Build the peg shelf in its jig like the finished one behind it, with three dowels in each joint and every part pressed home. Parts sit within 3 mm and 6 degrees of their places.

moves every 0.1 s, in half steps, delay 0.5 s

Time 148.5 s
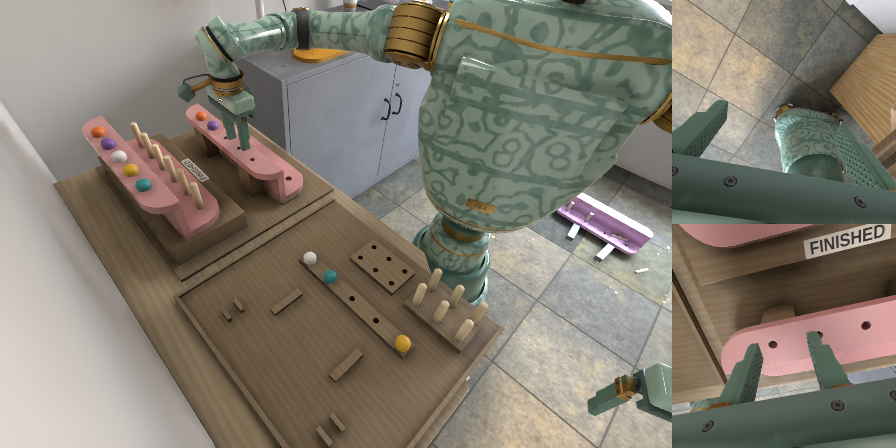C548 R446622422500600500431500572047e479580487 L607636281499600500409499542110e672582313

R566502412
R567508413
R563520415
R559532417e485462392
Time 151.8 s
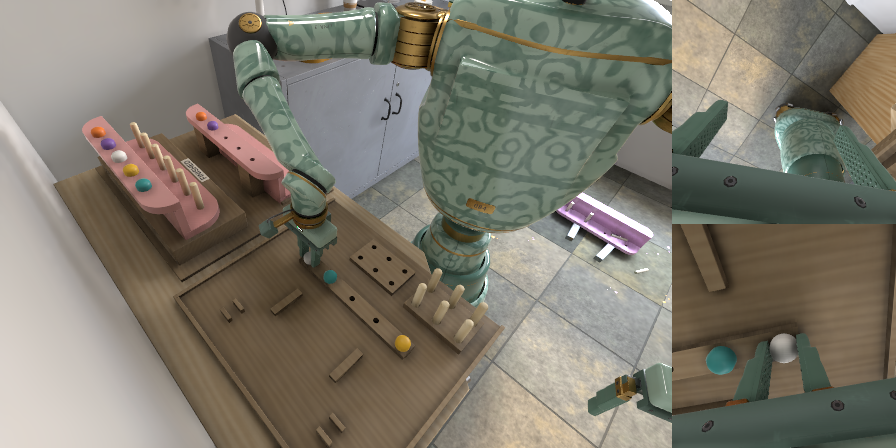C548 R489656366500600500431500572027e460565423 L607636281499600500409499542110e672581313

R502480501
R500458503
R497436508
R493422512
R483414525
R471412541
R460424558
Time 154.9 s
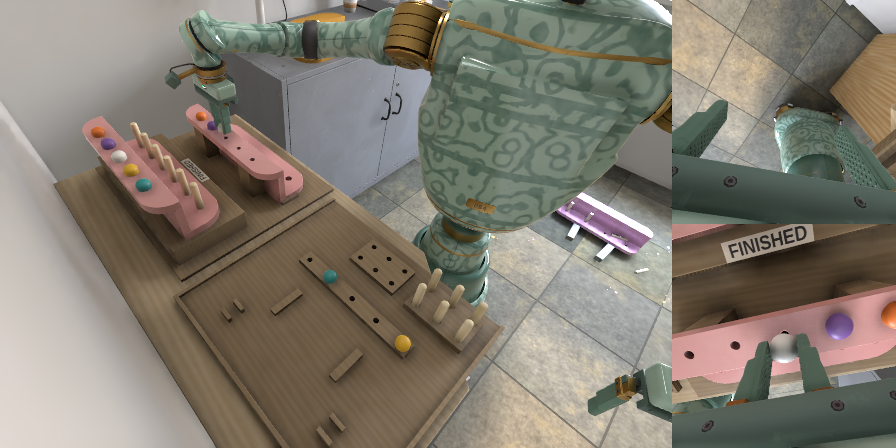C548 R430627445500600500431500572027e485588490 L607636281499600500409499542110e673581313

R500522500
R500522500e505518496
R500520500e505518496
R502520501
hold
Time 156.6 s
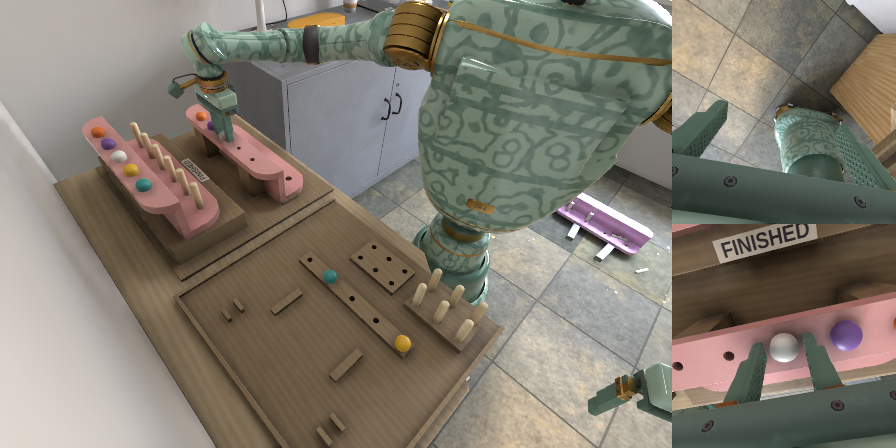C548 R430631445500600500431500572039e486590490 L607636281499600500409499542110e673582313

R561494424e485484491
R566496417e478482483
R568498416e473478479
R569498414e466476469
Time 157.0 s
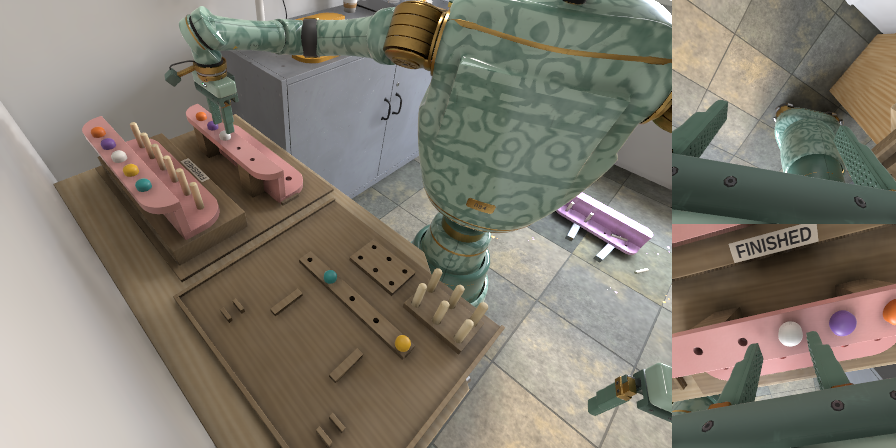C548 R432624443500600500431500572047e485586490 L607636281499600500409499542110e672581313

R569498414e461470459
R569498414e457464451
R572500414e454458439
R570500413
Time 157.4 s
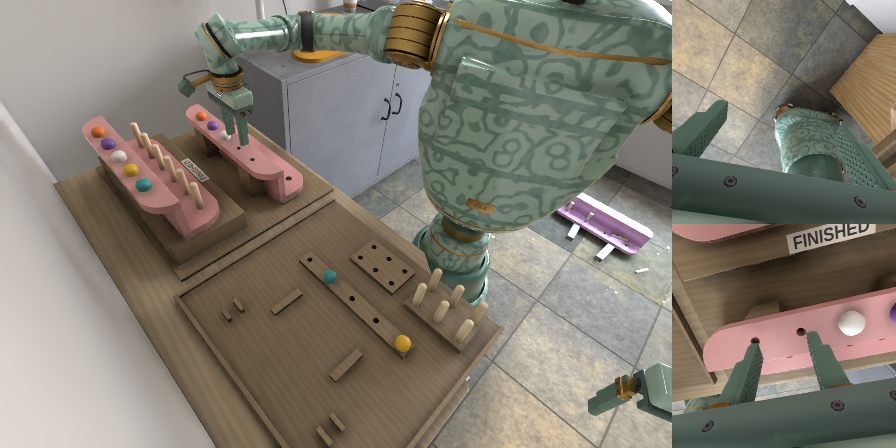C548 R445623427500600500431500572047e481582489 L607636281499600500409499542110e672581313

R570498413
R569498414
R569498414497500500500
R569498414e480444389
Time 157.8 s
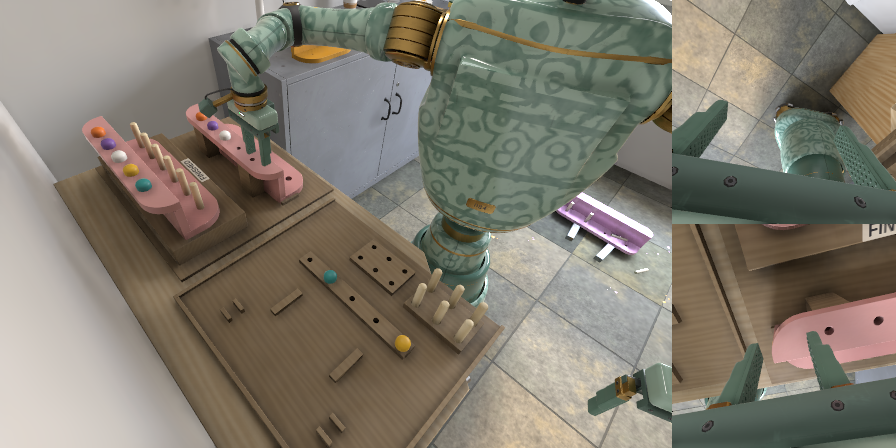C548 R460623409500600500431500572047e473575480 L607636281499600500409499542110e672582313

R570498413
R570496413
R570498413
R568498411
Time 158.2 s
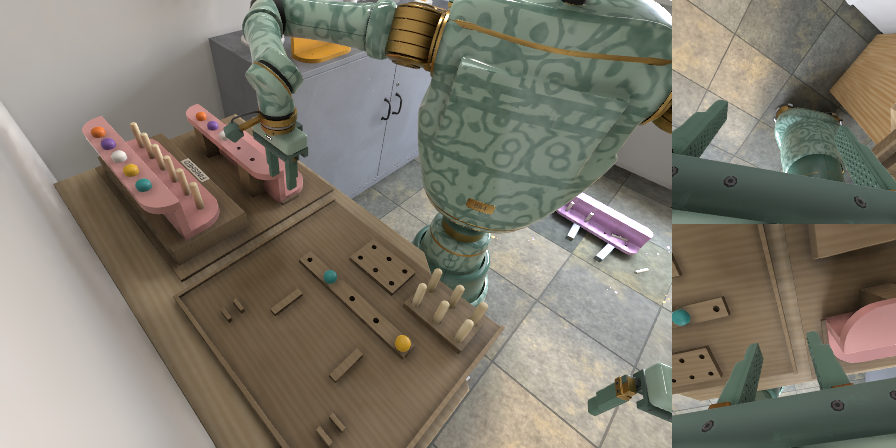C548 R475623390500600501431499572047e463564461 L607636281499600500409499542110e672582313

R570498413
R570498413
R568498411
R568500411
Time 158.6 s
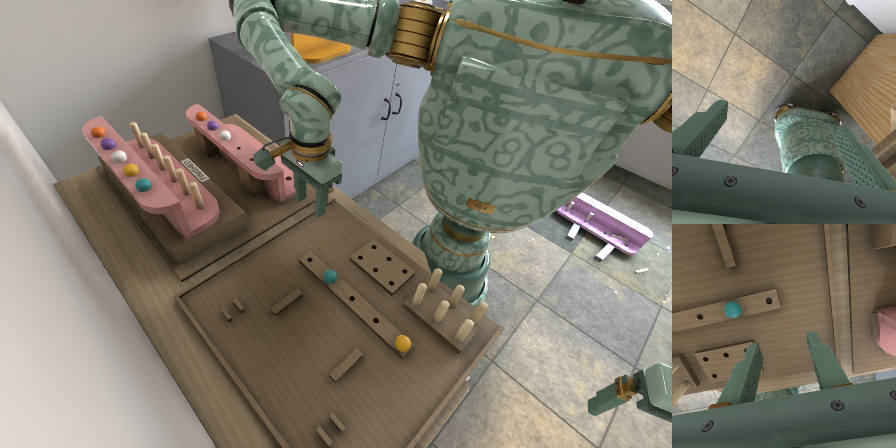C548 R491623372499600501431499572047e460552435 L607636281499600500409499542110e672581313

R570506413
R568518416
R565532419
R557550426
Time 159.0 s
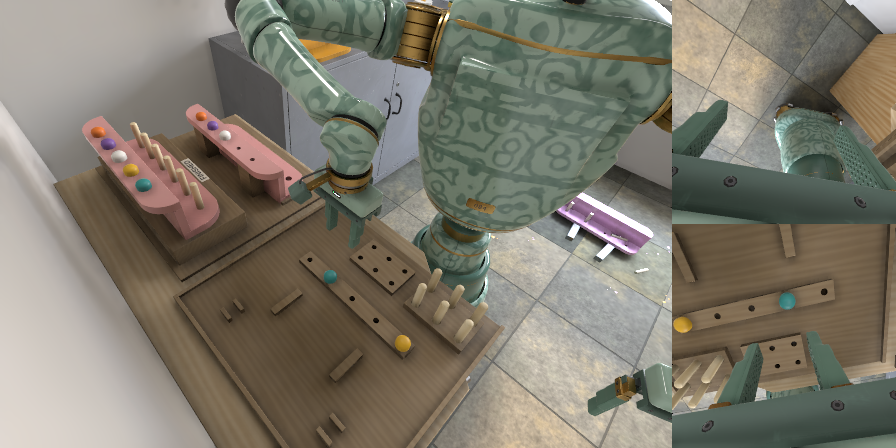C548 R506623353500600501431499572047e466547410 L607636281499600500409499542110e672581313

R547566435
R533576454
R519576472
R508562486
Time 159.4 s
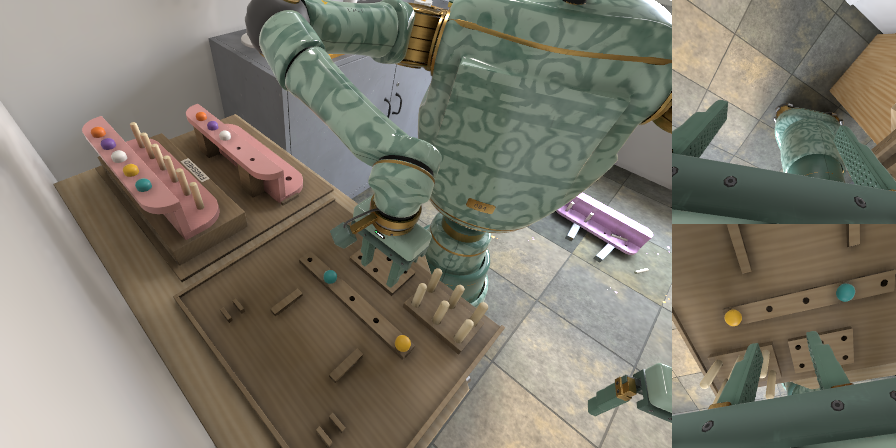C548 R521625335500600501431499572047e478547388 L607636281499600500409499542110e672581313

R501544493
R498522496
hold
hold
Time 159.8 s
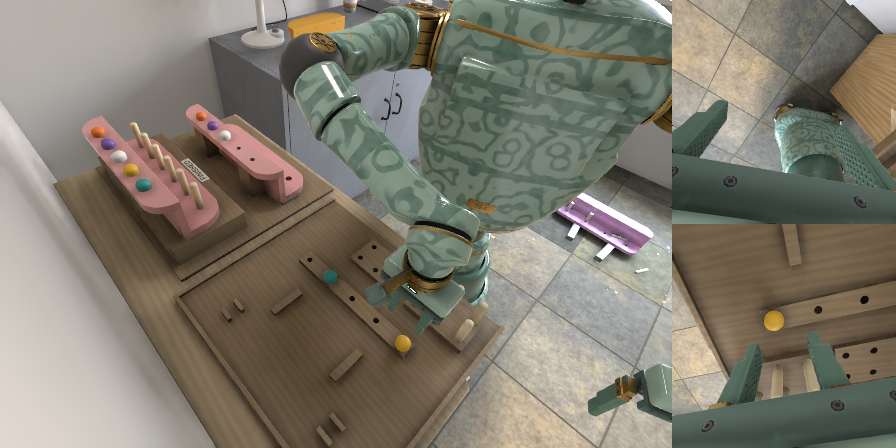C548 R532639322500600501431499572047e490557375 L607636281499600500409499542110e672581313

R500512500
R500526500
R498530499
R498526499
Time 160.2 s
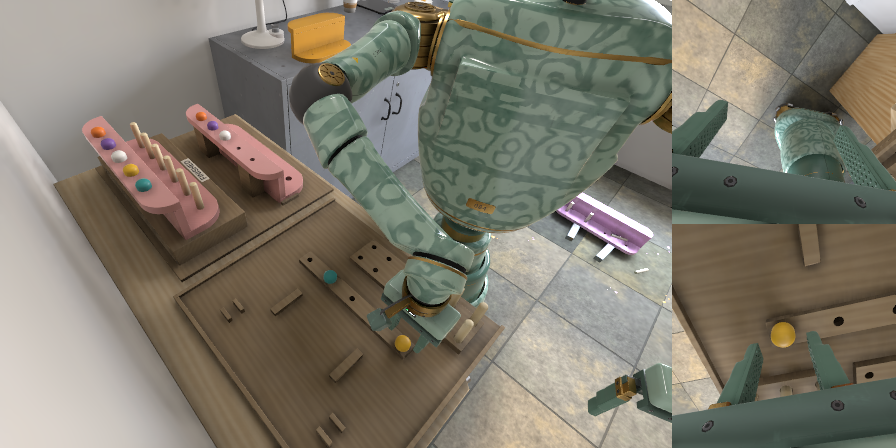C548 R533649320500600500431500572047e492565372 L607636281499600500409499542110e672581313

R500516500
R500506500
hold
hold
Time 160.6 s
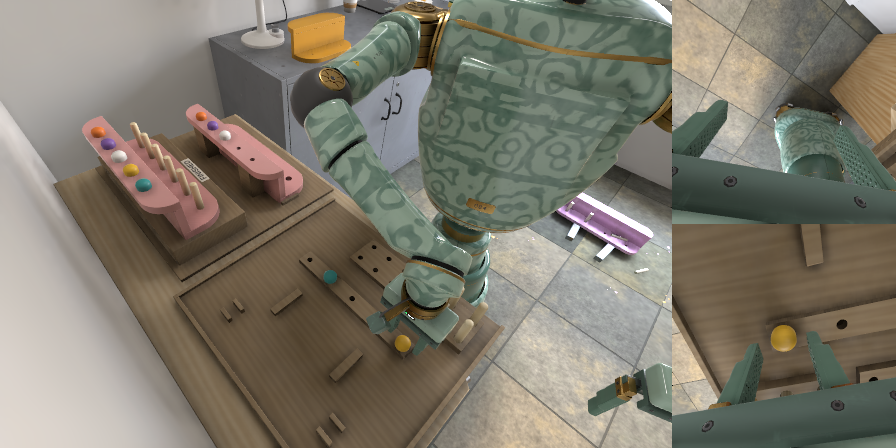C548 R533652319500600500431500572047e493567372 L607636281499600500409499542110e672581313

R500500503500500500460
R500498503500500500460
R500498500500500500465
hold
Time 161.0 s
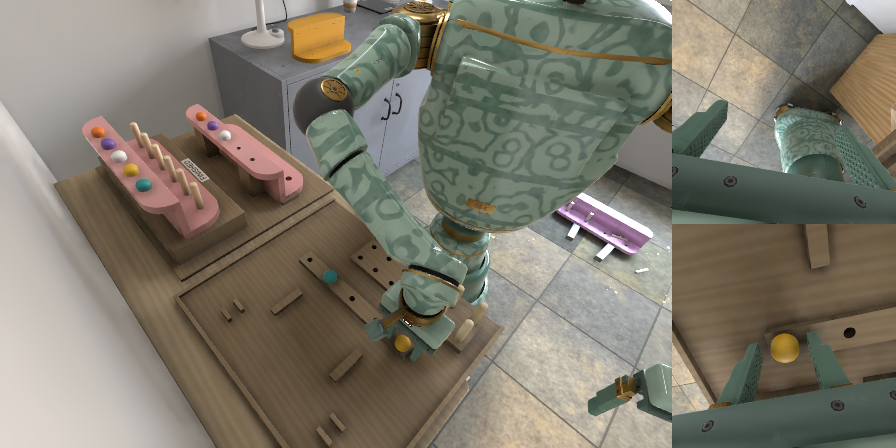C548 R533656319500600500431500572047e494569372 L607636281499600500409499542110e672581313

hold
hold
hold
hold
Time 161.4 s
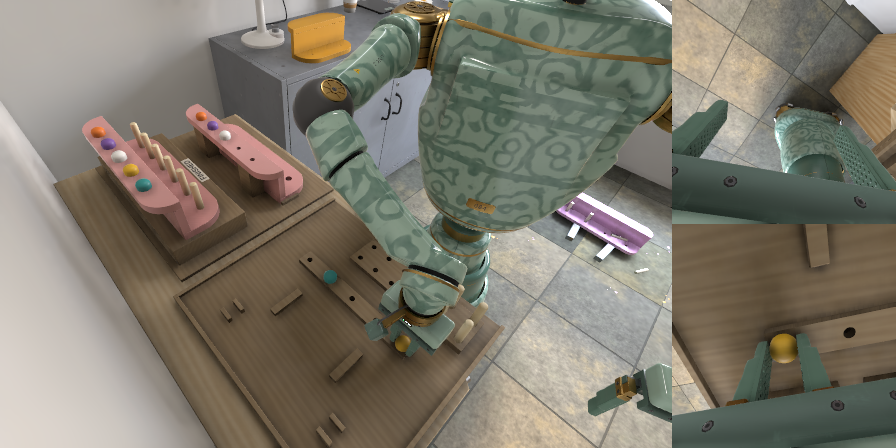C548 R533656319500600500431500572027e494569372 L607636281499600500409499542110e672581313

R500480503
R500458503
R496434505
R490418513e481442515
R481410528e471428528
R470412542e460434542
